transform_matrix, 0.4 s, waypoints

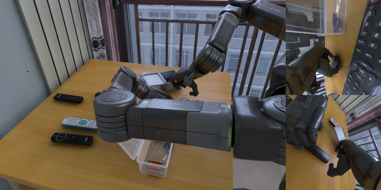R 440 -52 59, -1 -23 -97, 100 -2 0, 30, tips 16 15 107, 16 78 108, 6 43 75, -10 40 66, -21 39 59. L 449 51 15, -7 -64 -76, 99 -11 0, 19, tips 15 -23 124, 15 -70 125, 6 -43 74, -10 -40 66, -22 -39 59. Base. Camera 51 588 573, 57 -58 -58, -74 -67 -5
right matrix: 0.019 1.000 -0.008 0.440 0.973 -0.021 -0.231 -0.052 -0.231 -0.003 -0.973 0.059; gripper: 0.030; thumb: 0.016 0.015 0.107; index: 0.016 0.078 0.108; middle: 0.006 0.043 0.075; ring: -0.010 0.040 0.066; little: -0.021 0.039 0.059
left matrix: 0.085 0.994 -0.072 0.449 0.759 -0.111 -0.641 0.051 -0.645 0.000 -0.764 0.015; gripper: 0.019; thumb: 0.015 -0.023 0.124; index: 0.015 -0.070 0.125; middle: 0.006 -0.043 0.074; ring: -0.010 -0.040 0.066; little: -0.022 -0.039 0.059
base: 0.000 0.000 0.000

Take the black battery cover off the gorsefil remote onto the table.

right matrix: 0.112 0.994 -0.013 0.439 0.963 -0.111 -0.245 -0.040 -0.245 0.015 -0.969 0.034; thumb: 0.016 0.015 0.108
left matrix: 0.085 0.994 -0.071 0.448 0.760 -0.111 -0.640 0.050 -0.644 0.000 -0.765 0.014; gripper: 0.002; thumb: 0.019 -0.063 0.107; index: 0.021 -0.032 0.108; middle: 0.006 -0.043 0.069; ring: -0.010 -0.040 0.061; little: -0.020 -0.040 0.055
